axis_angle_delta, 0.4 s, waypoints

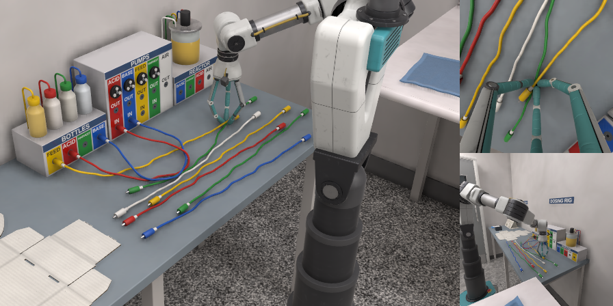R 481 -420 793, 0 0 -100, 99 -14 0, 7, tips 0 -13 200, 7 5 200, -7 5 200. Base. Camera -275 1092 1795, 37 -75 -55, -89 -46 3

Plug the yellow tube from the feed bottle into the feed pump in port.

position: 0.0 0.1 2.9; rotation: 0.83 0.52 0.20 0.2; gripper: 0.0; thumb: 0.0 0.2 -0.1; index: -0.6 -0.4 -0.1; middle: 0.7 -0.5 -0.1
base: 0.0 0.0 0.0
